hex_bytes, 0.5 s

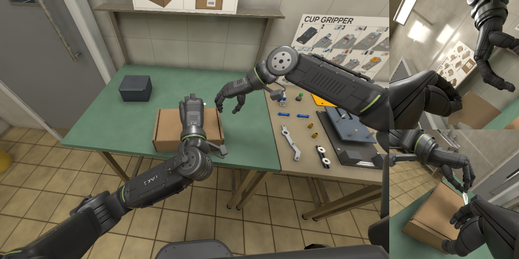R 109 370 386, -7 100 1, -99 -7 14, 30, tips 13 18 104, 18 61 105, 3 61 105, -10 62 102, -23 64 92. L 1 335 374, -7 47 88, -1 88 -47, 0, tips 13 -34 104, 18 -43 105, 4 -44 104, -10 -41 102, -23 -41 92. Base. Camera 1359, 0 77 63, 100 0 0

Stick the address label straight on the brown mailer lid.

8008008008008008009E280080080080080080080080080080080080080080080080A8347F77FC7CC814FFB800800800800800800800800800800800800800800800800800800
